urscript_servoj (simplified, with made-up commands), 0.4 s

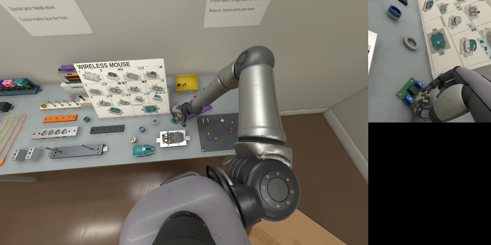R joints 105 30 20 104 -25 17 -36, 471 -107 12, -2 6 -100, 83 56 1, 16, tips 12 20 105, 13 60 105, 5 37 55, -9 35 49. Torso joints 818. Base. Head -20 64. Camera 110 -23 685, 42 -15 -90, -34 -94 0
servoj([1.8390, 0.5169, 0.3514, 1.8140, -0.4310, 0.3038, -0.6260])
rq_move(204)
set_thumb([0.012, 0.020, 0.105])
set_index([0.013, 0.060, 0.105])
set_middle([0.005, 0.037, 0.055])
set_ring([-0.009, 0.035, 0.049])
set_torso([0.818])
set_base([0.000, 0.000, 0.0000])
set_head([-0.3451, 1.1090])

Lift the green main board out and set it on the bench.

rq_move(184)
set_thumb([0.012, 0.015, 0.105])
set_index([0.012, 0.063, 0.105])
set_middle([0.005, 0.037, 0.062])
set_ring([-0.008, 0.034, 0.055])
set_base([0.000, 0.000, 0.0003])
